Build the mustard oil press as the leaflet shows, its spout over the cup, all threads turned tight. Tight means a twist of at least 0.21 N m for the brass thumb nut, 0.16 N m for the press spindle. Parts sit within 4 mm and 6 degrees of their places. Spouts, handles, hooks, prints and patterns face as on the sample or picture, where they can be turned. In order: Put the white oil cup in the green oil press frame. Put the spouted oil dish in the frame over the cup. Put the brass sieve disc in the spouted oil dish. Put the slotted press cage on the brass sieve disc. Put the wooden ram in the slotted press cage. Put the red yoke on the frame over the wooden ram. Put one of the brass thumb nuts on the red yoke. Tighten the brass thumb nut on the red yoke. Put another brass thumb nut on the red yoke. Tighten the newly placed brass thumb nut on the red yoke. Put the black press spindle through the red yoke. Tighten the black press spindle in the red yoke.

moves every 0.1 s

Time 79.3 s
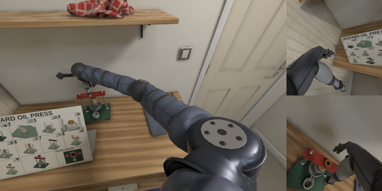C541 R418616398500600500478500598084t515496624i524593625m506596625r490541566l478539560e499575345 L365559269500600500574500432096t515512623i521394624m504394625r487393622l472396602e378553184 E453541

R537509511502508500500t500513500i500488500m500488500e531506513
R547512514503512500500t500512500i500488500m500488500
R552513515503514500500t500513500i500488500m500488500
R552512515503515500500t500513500i500489500m500488500
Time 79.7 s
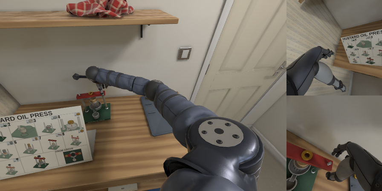C541 R438621404500600505496495600053t515512624i524579625m506581625r490541566l478539560e513579350 L365559269500600500574500432096t515512623i521394624m504394625r487393622l472396602e377553183 E453541

R552513515504515500500t500510500i500495500m500495500
R551513514504515500500t500503500i500496500m500495500
R552513514504515499500t500502500m500497500
R552512515503515499500i500498500m500498500e531501502
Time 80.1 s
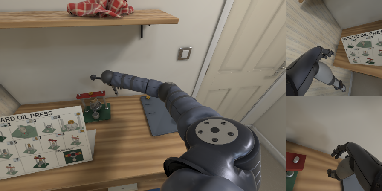C541 R460627411502599511518489598040t515519624i524573625m506574625r490541566l478539560e529583352 L365559269500600500574500432096t515512623i521394624m504394625r487393622l472396602e377553183 E453541

R551513515503515499500t501510498i499494499m500495499r500500498l501500498
R551513515503515499500t500504500i500498500m500498500r500499500l501500500
R551513515503515498500t500499500i500502500m500500501
R551512516504515498500m500502501r500500501l500500501
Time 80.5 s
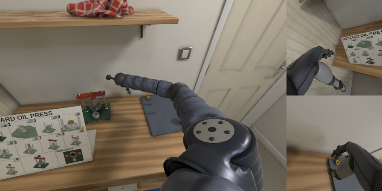C541 R479632417505599514536485592034t515523624i524571625m506572625r490540566l479539559e540583352 L365559269500600500574500432096t515512623i521394624m504394625r487393622l472396602e377553183 E453541

R551513515504515498500i500502500m500501500
R552513515503514498500e521498498
R552512515502511499500e523495498
R552512515502507499500
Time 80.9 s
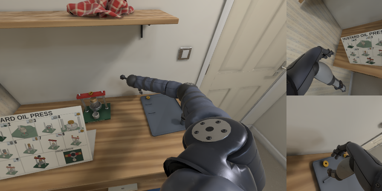C541 R504638424511598517554480582038t515520624i524573625m506573625r490540566l479539560e550583351 L365559269500600500574500432096t515512623i521394624m504394625r487393622l472396602e377553183 E453541

R552513515501504499500
R552513516
R551512516
R551512515
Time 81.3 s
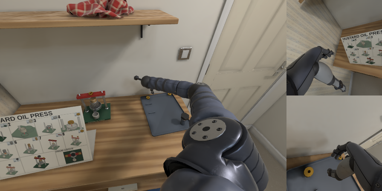C541 R523643430512598517556479580038t515520624i524573625m506573625r490540566l479539560e561581348 L365559269500600500574500432096t515512623i521394624m504394625r487393622l472396602e377553183 E453541

R552512515
R552513515
R548514514
R543514512
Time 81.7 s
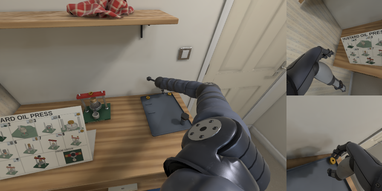C541 R547649438512598517556479580038t515520624i524573625m506573625r490540566l479539560e569579346 L365559269500600500574500432096t515512623i521394624m504394625r487393622l472396602e377553183 E453541

R532512509e505498498
R520510506e501499500
R509506503
hold
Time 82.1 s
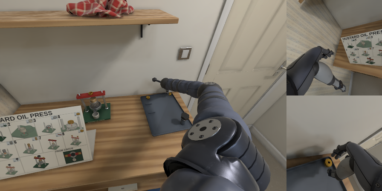C541 R554653440512598517556479580038t515520624i524573625m506573625r490540566l479539560e570579346 L365559269500600500574500432096t515512623i521394624m504394625r487393622l472396602e377553183 E453541

hold
hold
R501504501
R502508503
R502511504
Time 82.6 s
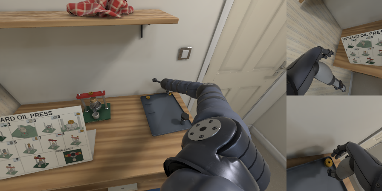C541 R555654441512598517556479580038t515520624i524573625m506573625r490540566l479539560e569580346 L365559269500600500574500432096t515512623i521394624m504394625r487393622l472396602e377553183 E453541

R502511504
R502509503
R501507502
R501505502
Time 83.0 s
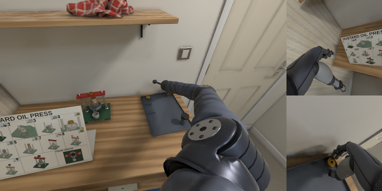C541 R555658442512598517556479580038t515520624i524573625m506573625r490540566l479539560e566583346 L365559269500600500574500432096t515512623i521394624m504394625r487393622l472396602e377553183 E453541

R501504502
hold
R500501499
R499500497
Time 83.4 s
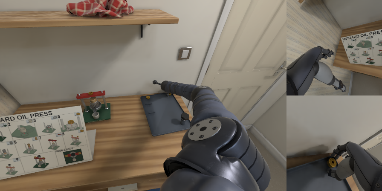C541 R556659442512598517556479580038t515520624i524573625m506573625r490540566l479539560e565583346 L365559269500600500574500432096t515512623i521394624m504394625r487393622l472396602e377553183 E453541

R498500496
R497500496
R496500495
R496500494499500501500
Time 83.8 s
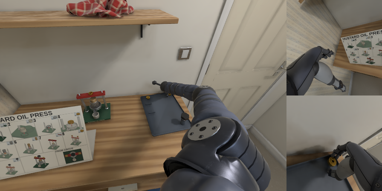C541 R554660441512598517556479580038t515520624i524573625m506573625r490540566l479539560e566583346 L365559269500600500574500432096t515512623i521394624m504394625r487393622l472396602e377553183 E453541

R496499494498500501500
R497499495498500501500
R497499496498500502500
R499499498497500502500
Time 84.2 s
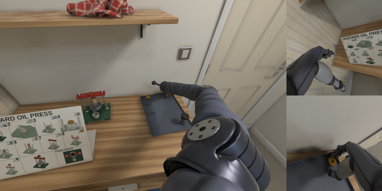C541 R553659438510598515556482581038t515520624i524573625m506573625r490540566l479539560e567582345 L365559269500600500574500432096t515512623i521394624m504394625r487393622l472396602e377553183 E453541

R501499500496500503500
R502500502495500504500
R502501503493500505500
R501502503493500505500
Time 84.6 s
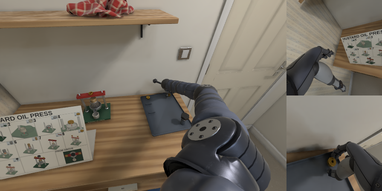C541 R553660439505600507557492582038t515520624i524573625m506573625r490540566l479539560e566582346 L365559269500600500574500432096t515512623i521394624m504394625r487393622l472396602e377553183 E453541

R501501502494500504500
R501501501496499503500
R500500500498500502500
R500500500499500501500
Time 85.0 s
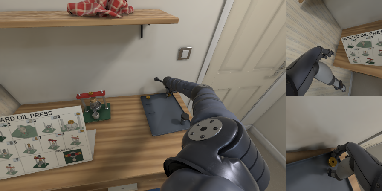C541 R553660439500600501557500582038t515520624i524573625m506573625r490540566l479539560e564582347 L365559269500600500574500432096t515512623i521394624m504394625r487393622l472396602e377553183 E453541

hold
hold
hold
Rt500505500i500496500m500495500
hold
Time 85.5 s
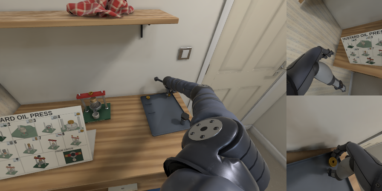C541 R553660439500600500557500582036t515521624i524572625m506572625r490540566l479539560e564582347 L365559269500600500574500432096t515512623i521394624m504394625r487393622l472396602e377553183 E453541

Ri500496500m500495500
Rt500504500i500496500m500495500
Ri500496500m500495500
Rt500499500i500495500m500500499
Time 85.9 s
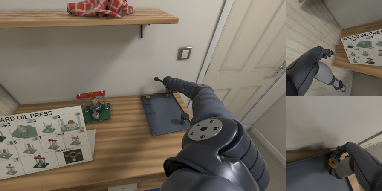C541 R553660439500600500557500582027t515525624i524568625m506567626r490540566l479539560e564582347 L365559269500600500574500432096t515512623i521394624m504394625r487393622l472396602e377553183 E453541

Rt500503499i500499500m500498499
Rt501508498i500499499m500497498r500500498l500500498
Rt501511498i499498499m500495499r500500497
Rt501508499m500496499r500500497l501500497
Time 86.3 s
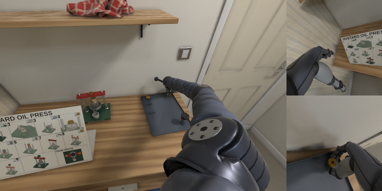C541 R553660439500600500557500582026t515526624i524567625m506566625r490540565l479539558e564582347 L365559269500600500574500432096t515512623i521394624m504394625r487393622l472396602e377553183 E453541

Rt500507499r500500497
Ri500496499r500500497l501501497
R500494500r500500497
R500483499500499500500t500508498r500500497l500500498
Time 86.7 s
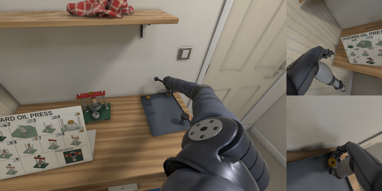C541 R553660439500600500557500582026t515526624i524567625m506566625r490540561l479540555e564582347 L365559269500600500574500432096t515512623i521394624m504394625r487393622l472396602e377553183 E453541

R498472497500492500500m500495498r500500497l500500498
R494464491500481500500l500500498
R490461485500473500500t501509498i499496499r500501498l500501498
R488464480500470500500t501510497i499495499m500495498
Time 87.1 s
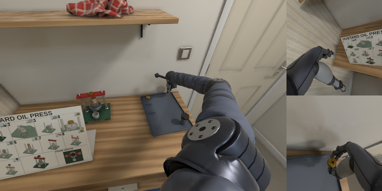C541 R551646436500600500536499593026t515526624i524567625m506566625r491540558l479540553e577571344 L365559269500600500574500432096t515512623i521394624m504394625r487393622l472396602e377553183 E453541

R484468476500468500500t501511497m500494498l500501499
R482471474499468500500r499501499l500501499
R480473474499468500500
R479473475499468501500
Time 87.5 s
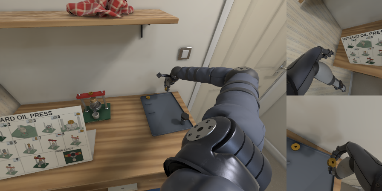C541 R544633425501600500491500600025t516527624i524567625m506566625r490541557l478542551e588556338 L365559269500600500574500432096t515512623i521394624m504394625r487393622l472396602e377553183 E453541

R478473477500469501500r500502499
R477471480500469501500
R475470484500468500500
R473469490499468500500
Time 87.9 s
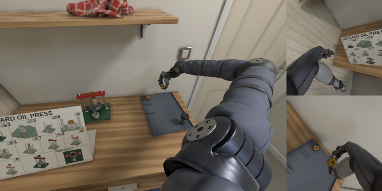C541 R534621417501600501448500585025t516527624i524567625m506566625r490543556l478542551e592548335 L365559269500600500574500432096t515512623i521394624m504394625r487393622l472396602e377553184 E453541

R471469496499468501500
R470469501499468501500
R471471503500470501500
R473474504500474500500
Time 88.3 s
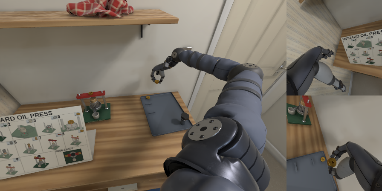C541 R523610416500600500418500558025t516527624i524567625m506566625r490543556l478542551e587556339 L365559269500600500574500432096t515512623i521394624m504394625r487393622l472396602e377553183 E453541

R477480504500481500500e475518518
R482488503500489500500
R489494502
hold
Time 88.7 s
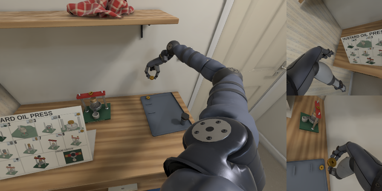C541 R514603417500600500407500536025t516527624i524567625m506566625r490543556l478542551e579562344 L365559269500600500574500432096t515512623i521394624m504394625r487393622l472396602e377553183 E453541

R500499500
hold
hold
B500500504
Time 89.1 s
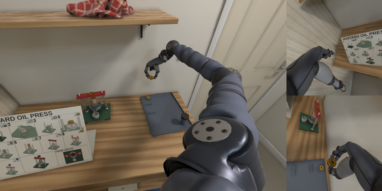C541 R514603417500600500407500537025t516527624i524567625m506566625r490543556l478542551e579562345 L365559269500600500574500432096t515512623i521394624m504394625r487393622l472396602e377553183 E453541

B500500515
B500500531
R498499499 L499500498 B500500547
B500500560
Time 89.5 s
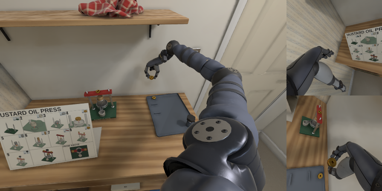C541 R514603417500600500407500537025t516527624i524567625m506566625r490543556l478542551e578562344 L365559269500600500574500432096t515512623i521394624m504394625r487393622l472396602e377553183 E453541

R496499498 L498501497 B500500568
R498499499500499500500 B500500572
L500499498 B500500571
R501499500 B500500566
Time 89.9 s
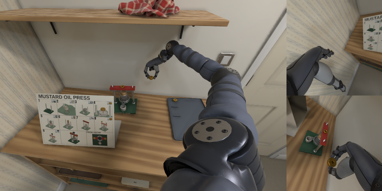C541 R514603417500600500407500536025t516527624i524567625m506566625r490543556l478542551e578562345 L365559268500600500574500432096t515512623i521394624m504394625r487393622l472396602e378553183 E453541

L501499500 B500500556
B500500544
R502500500 L501500501 B500500529
Rt500510498 B500500514
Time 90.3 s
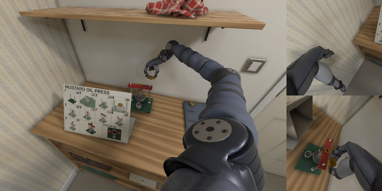C541 R514603418500600500407500536025t516527624i524567625m506566625r490543556l478542551e579562345 L365559268500600500574500432096t515512623i521394624m504394625r487393622l472396602e378553183 E453541

R504500500500501500500 L502500502
hold
hold
hold
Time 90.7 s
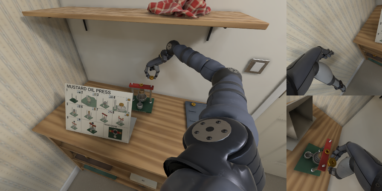C541 R514603417500600500407500537025t515526624i524567625m506566625r490543556l478542551e578562344 L365559269500600500574500432096t515512623i521394624m504394625r487393622l472396602e377553183 E453541

hold
hold
hold
hold
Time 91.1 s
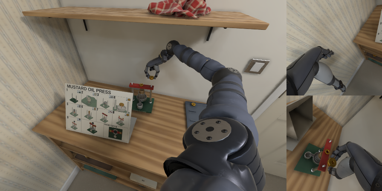C541 R514603417500600500407500537025t515526624i524567625m506566625r490543556l478542551e579562345 L365559269500600500574500432096t515512623i521394624m504394625r487393622l472396602e377553183 E453541

R500502500500497500500
R500505500500494500500
R500508500500491500500
R500509500500488500500
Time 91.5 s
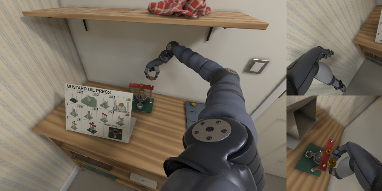C541 R514605418500600500404500529025t515526624i524567625m506566625r490543556l478542551e577563345 L365559269500600500574500432096t515512623i521394624m504394625r487393622l472396602e377553183 E453541

R500510500500488500500
R501508501500489500500
R500507500500492500500
R500504500500495500500
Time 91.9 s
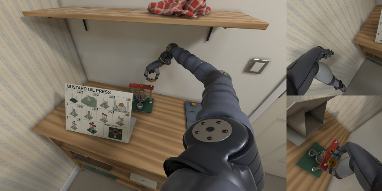C541 R514609418500600500401500514025t515526624i524567625m506566625r490543556l478542551e573566347 L365559269500600500574500432096t515512623i521394624m504394625r487393622l472396602e377553183 E453541

R500502499
hold
hold
hold
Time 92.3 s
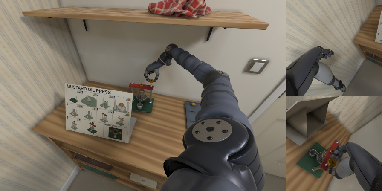C541 R514609418500600500401500512025t515526624i524567625m506566625r490543556l478542551e572566347 L365559269500600500574500432096t515512623i521394624m504394625r487393622l472396602e377553183 E453541

R500505500
R500510500
R500512500
R500512500
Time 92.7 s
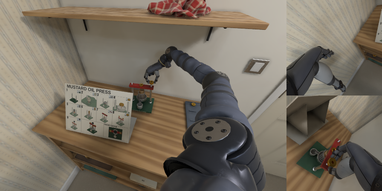C541 R514613418500600500401500512025t515526624i524567625m506566625r490543556l478542551e572567347 L365559269500600500574500432096t515512623i521394624m504394625r487393622l472396602e377553183 E453541

R500511500
R500509500
R500507500
R500505500
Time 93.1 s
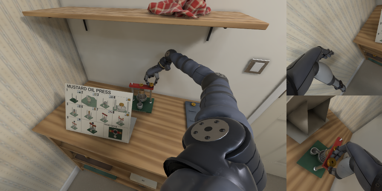C541 R514617418500600500401500512025t515526624i524567625m506566625r490543556l478542551e572569347 L365559269500600500574500432096t515512623i521394624m504394625r487393622l472396602e377553183 E453541

hold
hold
R501500500501508500500t500513497i499493498m499493498
R501500500500517500500t501521493i499489497m499490496
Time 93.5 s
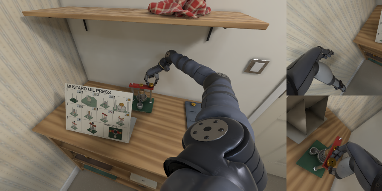C541 R514617418500600500402500520024t515527624i524567625m506565625r490543556l478542551e573568347 L365559269500600500574500432096t515512623i521394624m504394625r487393622l472396602e377553183 E453541

R501500500500527500500t502524492i498488497m499489496
R501500500500536500500t502524492i498487496m500489496
R501500500500539500500
R500500500500539500500
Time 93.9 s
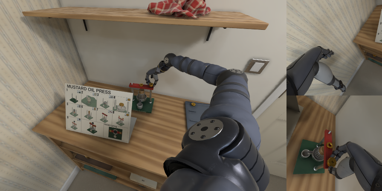C541 R515618418500600500420500559023t514528624i524567625m506564625r490543556l478542551e582562342 L365559269500600500574500432096t515512623i521394624m504394625r487393622l472396602e377553183 E453541

R500500500500538500500
R500501500500538500500
R500501500500540500500
R500500500500542500500
